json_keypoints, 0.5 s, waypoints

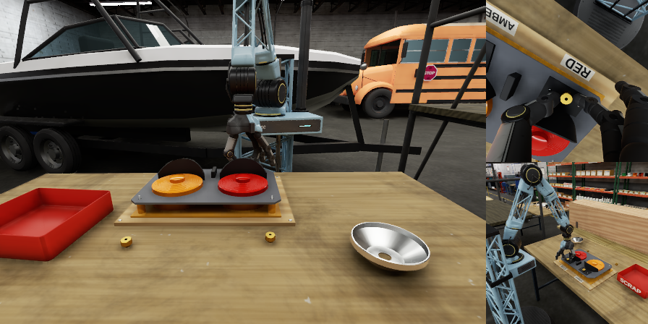R 460 -174 70, 1 0 -100, -36 93 0, 21, tips 0 -24 176, 30 95 175, 0 20 177, -30 100 174. Base. Camera 1264 -262 341, -95 10 -31, 11 99 -1
{"arm": {"points": [459.4, -173.6, 189.8, 467.4, -193.0, 69.9, 452.7, -154.4, 69.8], "thumb": [0.0, -24.4, 175.6], "index": [30.3, 94.7, 175.4], "middle": [0.0, 20.2, 177.2], "ring": [-30.3, 99.9, 174.0]}, "base": [0.0, 0.0, 0.000]}

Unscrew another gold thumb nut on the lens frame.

{"arm": {"points": [459.6, -173.2, 192.6, 457.5, -195.9, 72.7, 462.9, -151.4, 72.5], "thumb": [0.0, -26.2, 175.5], "index": [30.3, 95.1, 175.1], "middle": [0.0, 22.1, 177.3], "ring": [-30.3, 99.6, 174.7]}, "base": [-0.1, 0.0, 0.000]}
